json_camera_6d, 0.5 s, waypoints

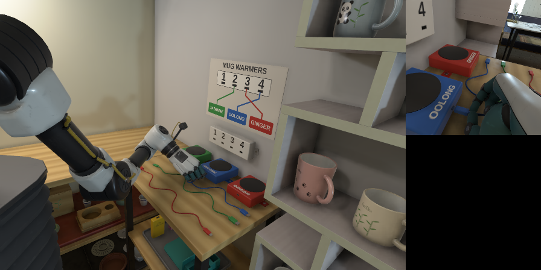R -10 162 869, 41 76 51, 62 18 -76, 0, tips 18 38 107, 19 50 108, 7 46 63, -10 44 55, -22 42 51. Base. Camera 472, 8 -93 -35
{"arm": {"position": [-0.010, 0.162, 0.869], "rotation": [0.666, -0.629, 0.400, 0.623, 0.175, -0.762], "gripper": 0.000, "thumb": [0.018, 0.038, 0.107], "index": [0.019, 0.050, 0.108], "middle": [0.007, 0.046, 0.063], "ring": [-0.010, 0.044, 0.055], "little": [-0.022, 0.042, 0.051]}, "base": [0.000, 0.000, 0.000]}

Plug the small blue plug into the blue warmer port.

{"arm": {"position": [-0.004, 0.159, 0.872], "rotation": [0.665, -0.633, 0.396, 0.623, 0.178, -0.761], "gripper": 0.000, "thumb": [0.021, 0.057, 0.094], "index": [0.023, 0.032, 0.093], "middle": [0.007, 0.045, 0.063], "ring": [-0.010, 0.043, 0.055], "little": [-0.021, 0.040, 0.051]}, "base": [0.000, 0.000, 0.001]}
